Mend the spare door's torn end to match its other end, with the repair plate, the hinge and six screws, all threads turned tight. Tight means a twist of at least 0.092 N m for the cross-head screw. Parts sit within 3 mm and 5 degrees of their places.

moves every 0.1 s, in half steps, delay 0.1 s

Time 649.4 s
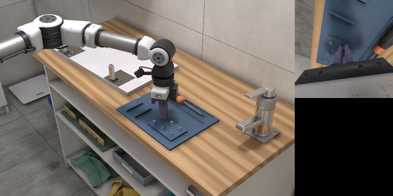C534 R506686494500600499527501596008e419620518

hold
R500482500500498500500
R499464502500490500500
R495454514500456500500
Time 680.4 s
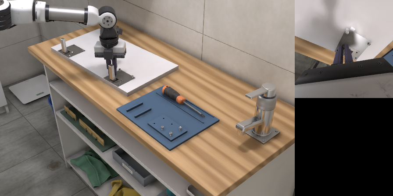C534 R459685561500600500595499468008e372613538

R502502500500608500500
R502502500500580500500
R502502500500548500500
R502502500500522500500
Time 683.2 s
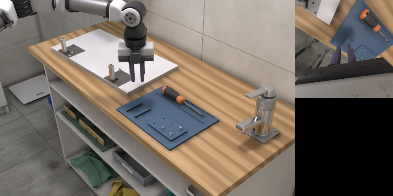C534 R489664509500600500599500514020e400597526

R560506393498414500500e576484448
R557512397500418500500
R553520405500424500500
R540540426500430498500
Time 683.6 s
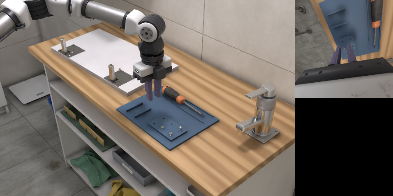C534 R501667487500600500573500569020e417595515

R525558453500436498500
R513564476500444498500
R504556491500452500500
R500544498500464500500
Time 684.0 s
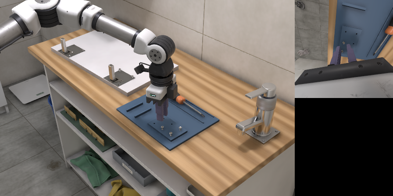C534 R505678480500600500541500591020e422598512

R500532500500476500500
R500516500500488498500
hold
hold
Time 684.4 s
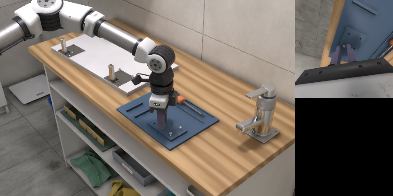C534 R505684480501600500526500596020e423601511

hold
R500508502
R500514502
R500514500
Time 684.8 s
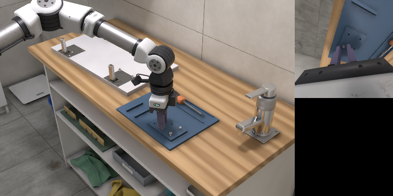C534 R505685480501600500527500596020e423602511

R500510500
hold
hold
R500500500500500500480
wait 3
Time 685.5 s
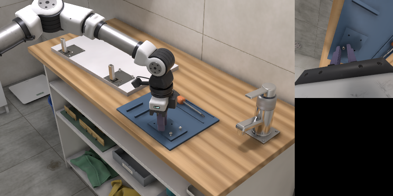C534 R505687480501600500527500596020e424603512

hold
R500500500
hold
hold
R500482500
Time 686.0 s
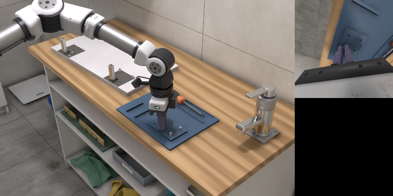C534 R505687480501600500527500596008e424603511

R500462500500492500500
R500444500500458500500
R499432502499424502500
R493420514499408502500e482456500
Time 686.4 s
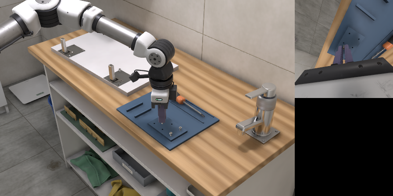C534 R505678480501600500506500600008e423598511

R485416530500406500500e468474520
R471436559500406500500e453488536
R460464580498406500500e444502547
R454482591498406500500e439502546
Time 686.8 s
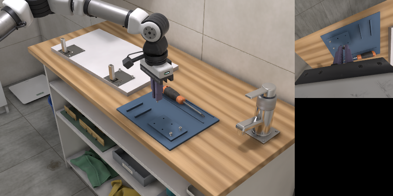C534 R500662489501600500440501580008e416592515

R454492596500406502500e440498540
R454494596500406502500e441504537
R454494596500406502500e442502533
R451496594500406500500
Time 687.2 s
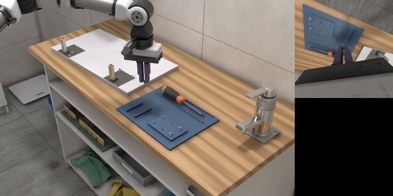C534 R489660512500600500401500513008e399592525

R453496594500406500500e445502526
R451494594500406500500e448510525
R452496596499406502500
R452496596500406502500
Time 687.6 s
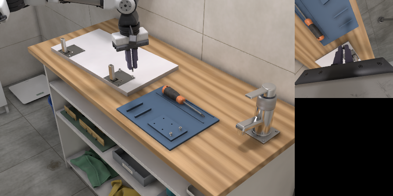C534 R478659533500600499416500445008e388592530

R454500591500406500500
R460518582500406500500
R467540566500412500500
R480564538500440502500
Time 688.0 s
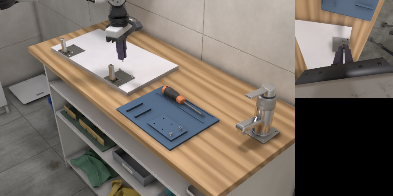C534 R469663550500600499470499405008e381592532

R493576512500472500500
R502572500502492500500
R501560498
R500544498500500500500
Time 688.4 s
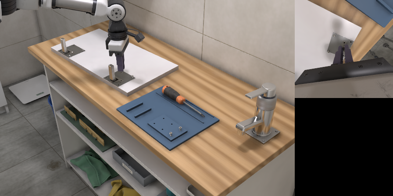C534 R469678552500600500483500402008e383598533

R500530500e506508501
R500516500e506498499
hold
hold
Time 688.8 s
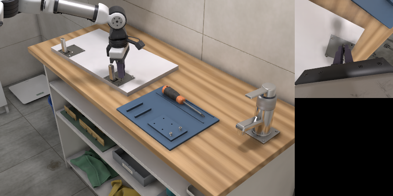C534 R469682552500600500483500401008e383599533

hold
R496502501
R494506501
R494508501
R498510499
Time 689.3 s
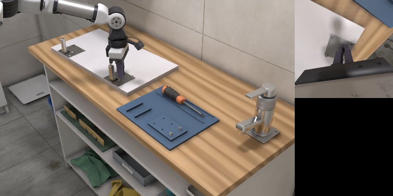C534 R468683552500600500483500401008e383599534

R500512498
R502512500
hold
hold
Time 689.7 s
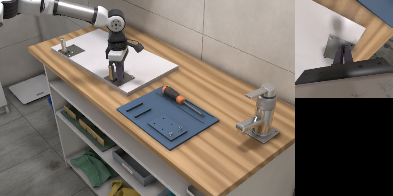C534 R468685552500600500483500401008e383600534

R502502500500548500500
R502502500500596500500
R502502500500614498500
R500502500500616498500
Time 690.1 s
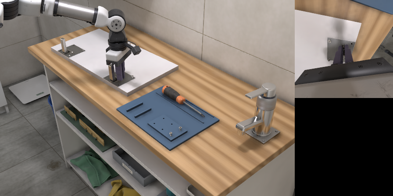C534 R468685552500600500451499413008e383602534

R500502500501616498500
R500502500502616500500
R500502500500616500500
R500502500500616500500
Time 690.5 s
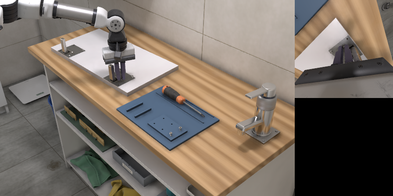C534 R468685552500600500400500491008e381606536

R500502500500616500500
R500502500500616500500
R500502500500616500500
R500502500500614500500
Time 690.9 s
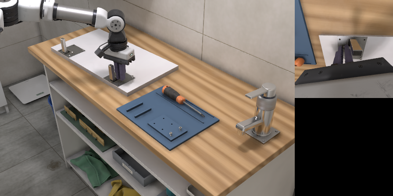C534 R468685552500600500422500562008e380608536

R500502500500614500500
R500502500500616500500
R500502500500616500500
R500502500500616500500
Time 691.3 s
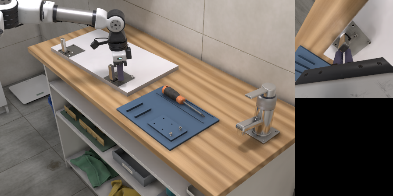C534 R467685552500600500496500600008e380611537

R500502500500614500500
R500502500500614500500
R502502500500616500500
R502502500500616500500
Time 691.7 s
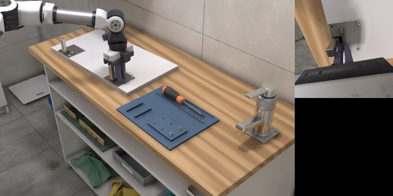C534 R467685552500600500580500560008e379613537

R502502500500616500500
R502502500500616500500
R502502500500614500500
R502502500500614500500
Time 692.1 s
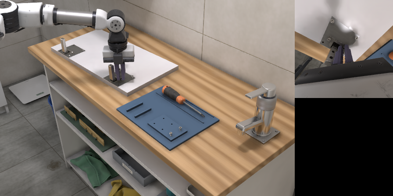C534 R468685552500600500598500478008e379615537

R502502500500616500500
R502502500500610498500
R502502500500580498500
R502502500500548500500
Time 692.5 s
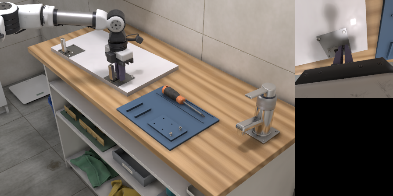C534 R468685552500600500558500418008e379616537

R502502500500522500500
hold
hold
R502502500500500500510
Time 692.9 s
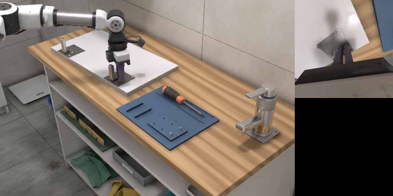C534 R468685552500600499538499407008e379616537

R502502500500500500505
hold
hold
R500500500
R502492501
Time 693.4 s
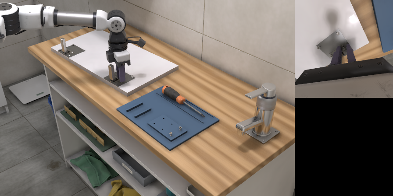C534 R468685552500600499538499407013e379617537

R504484501
R504472499
R500456500
R500430502500496500500
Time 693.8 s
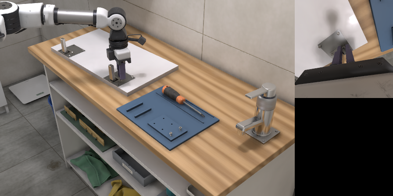C534 R469682552500600499538499407013e380615537

R505414495500490500500
R526422465500470500500
R549442430500450500507
R565472406500436500500
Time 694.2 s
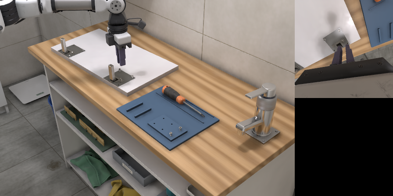C534 R472665547500600500552499415013e384605535

R571494394500430500500
R574506389498426500500
R574506391500420500500
R574506391500414500500
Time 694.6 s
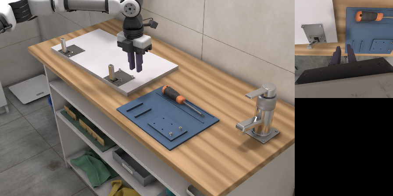C534 R488663524500600500588500453020e400602528

R574506391500410498500
R574508391500406498500
R574508391500406500500
R573508394500408500500
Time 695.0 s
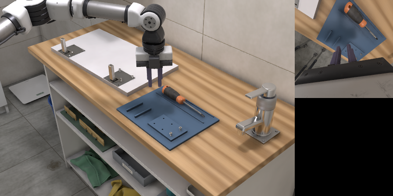C534 R504665500500600500598500519020e418602517

R568514399500412498500
R555538421500418498500
R538558445500424498500
R520566470500430498500
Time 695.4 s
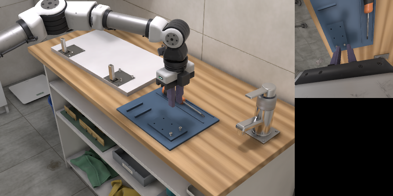C534 R517670481500600500568500574020e431605504

R507562488500438498500
R501550498500450500500
R500534500500466500500
R500516500500482498500
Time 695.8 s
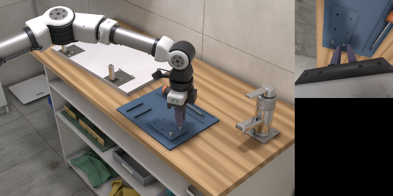C534 R519682478500600500531500595020e433610502

hold
R500500502500500500500
hold
hold
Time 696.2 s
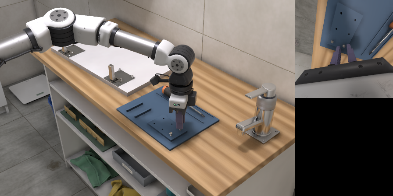C534 R519684479501600500527500596020e433610503

R498508500
R498516500
R500516502
R500508500
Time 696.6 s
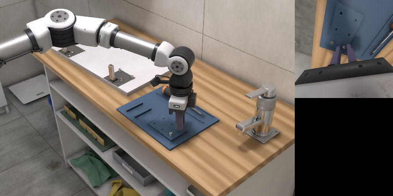C534 R519686479500600500527500596020e433612503

R500504500
hold
hold
R500500500500500500480
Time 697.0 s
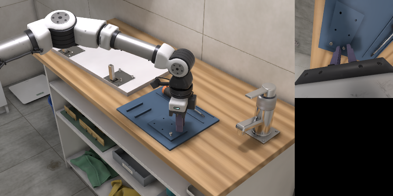C534 R519687479500600500527500596020e433612503

hold
hold
hold
hold
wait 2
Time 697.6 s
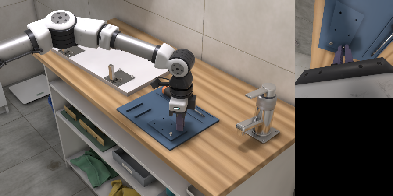C534 R519687479500600500527500596008e433612503

hold
R500482500
R500460500500498500500
R500434500500492500500
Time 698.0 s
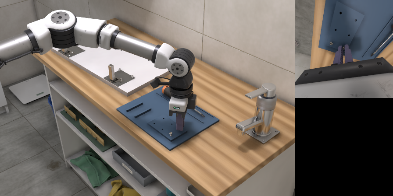C534 R519684479500600500527500596008e433610503

R497418503500480500500
R484412520500448500500
R467416541498420500500
R448442564498406500500
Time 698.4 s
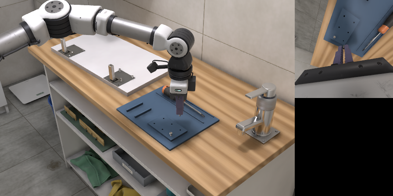C534 R517667481501600500499500600008e428599506

R434472582499404502500
R427492590499404502500
R425496590500404500500e422486558
R425496590500404500500e420490553
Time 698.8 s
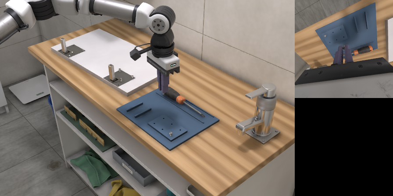C534 R504661497501600499441501581008e416593515

R425496590498406500500e422500550
R425494590499406502500e422496542
R427496590499404502500e423502537
R427496590500404502500e424506533
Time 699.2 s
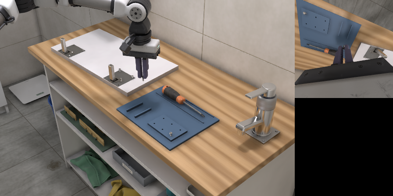C534 R488660516501600499402501522008e398591526

R425496590500404502500e426498526
R425496590500404500500e426506524
R427496590500404500500e429508520
R427496590498404500500
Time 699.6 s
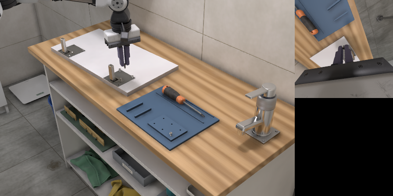C534 R470659538501600500417501444008e378593533

R427498590500406502500
R435518580500406502500
R446542565500410500500
R470566538500440500500
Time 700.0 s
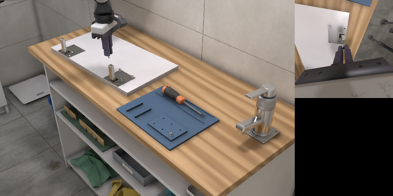C534 R455661556500600500473500404008e367591534

R491578513500472500500
R500576500
R500562498500498500500
R500546498
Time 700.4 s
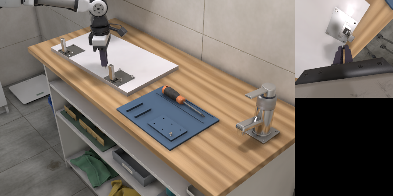C534 R452677559500600499494499400008e368598536

R501532498e509508502
R500518500
R500504500
hold
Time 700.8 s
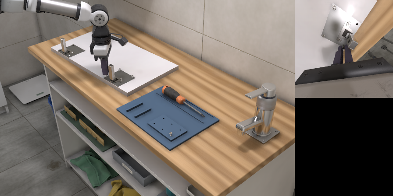C534 R453683559500600499494500400008e369599536

hold
R500502502
R500506502
R500508500
R500508500
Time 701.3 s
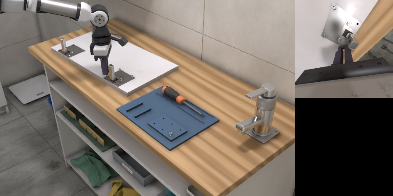C534 R453683559500600499494499400008e369600536

R500510500
R500512500
R500508500
hold
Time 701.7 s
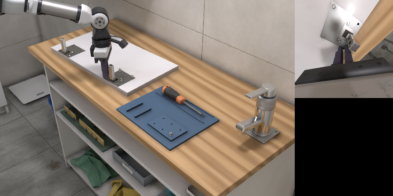C534 R452685559500600500494500400008e369601536

hold
R500502500500548500500
R502502500500598500500
R502502500500618500500
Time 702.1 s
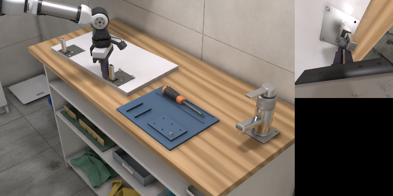C534 R452685559500600500470500404008e369601536

R500502500500620498500
R500502500500620498500
R500502500501620498500
R502502500502620500500
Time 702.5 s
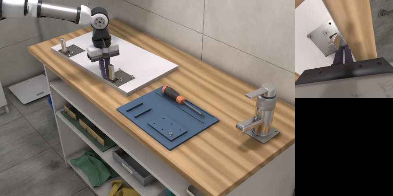C534 R452685559500600500404500473008e367606538

R502502500500620500500
R502502500500620500500
R500502500500620498500
R500502500500620498500
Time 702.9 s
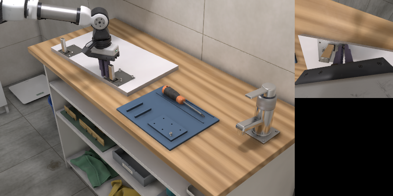C534 R452685559500600500418500558008e366609538

R500502500500620500500
R500502500500620500500
R500502500500620500500
R500502500500620500500
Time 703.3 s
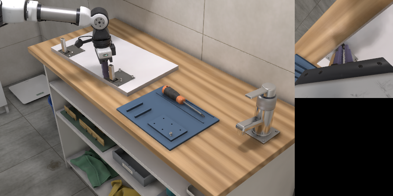C534 R452686559500600500483500598008e366611538

R500502500500618500500
R500502500500618500500
R502502500500618498500
R502502500500618498500
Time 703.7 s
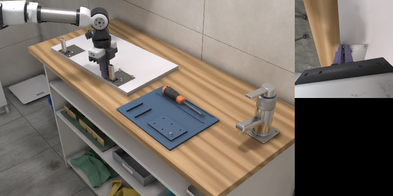C534 R452686559500600500565500576008e365613539

R502502500500620500500
R502502500502620500500
R502502500502618500500
R502502500500618500500
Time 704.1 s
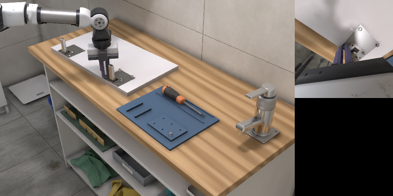C534 R452686559500600500599500486008e365615539

R502502500500620500500
R502502500500620500500
R502502500500614500500
R502502500500582498500
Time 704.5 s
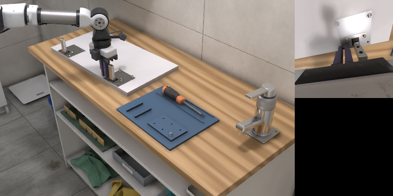C534 R452686559500600500553500415008e365616539

R502502500500548498500
R502502500500522500500
hold
hold
